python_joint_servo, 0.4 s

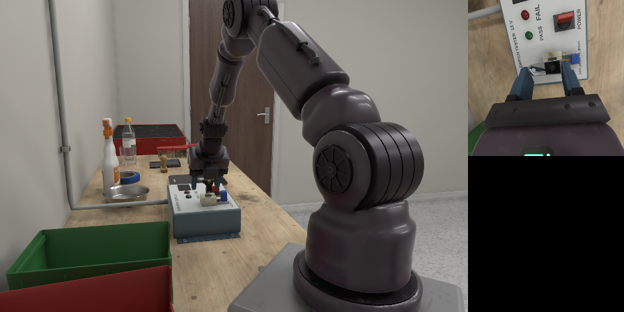R joints -58 48 -8 90 8 11 2, 343 441 142, 36 39 -85, 71 -70 -2, 50. Camera -347 -53 393, 84 50 -21, 51 -86 1
arm.servo_j([-1.021, 0.832, -0.132, 1.567, 0.138, 0.195, 0.043])
arm.gripper.move(0.050)

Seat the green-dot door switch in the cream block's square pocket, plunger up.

arm.servo_j([-1.029, 0.857, -0.142, 1.547, 0.132, 0.182, 0.042])
arm.gripper.move(0.042)
